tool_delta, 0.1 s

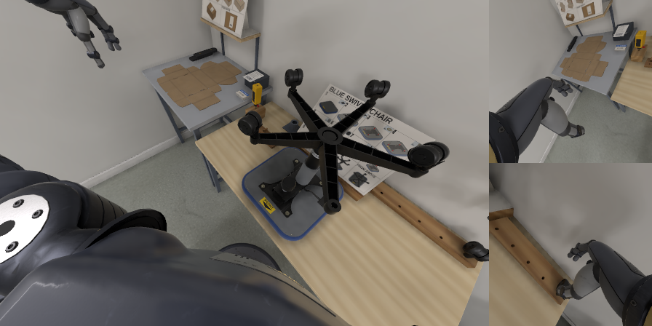R 788 537 102, -1 100 0, 57 1 82, 66, tips 15 6 124, 24 87 126, 6 88 126, -10 40 66, -21 39 60. L -358 197 472, 0 100 0, 7 0 -100, 78, tips 15 0 124, 24 -93 126, 6 -93 125, -10 -40 66, -21 -39 59. Base. Head 21 57. Camera 729, 0 84 55, 100 0 0

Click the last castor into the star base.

R462500536499499517501t500500500i499500500m500501500r500500500l500500500 L500500500500500500501t500501500i500500500m500500500r500500500l500500500 B500500500 E499500
